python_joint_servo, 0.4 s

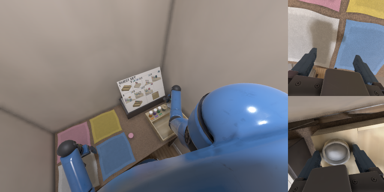R joints 41 24 67 0 -91 48, 456 -543 84, 0 0 -100, -100 -1 0, 81. L joints 4 -8 119 0 -111 -4, 377 237 147, 0 0 -100, 1 -100 0, 94. Torso joints 810. Base. Camera 97 -37 911, 55 -31 -78, -49 -87 0
right.servo_j([0.716, 0.416, 1.178, -0.002, -1.594, 0.846])
right.gripper.move(0.081)
left.servo_j([0.069, -0.134, 2.075, -0.002, -1.940, -0.062])
left.gripper.move(0.094)
torso.move(0.810)
base.move(0.000, 0.000, 0.000)

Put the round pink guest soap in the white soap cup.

right.servo_j([0.771, 0.309, 1.442, 0.007, -1.751, 0.800])
right.gripper.move(0.076)
left.servo_j([0.069, -0.136, 2.077, -0.002, -1.941, -0.063])
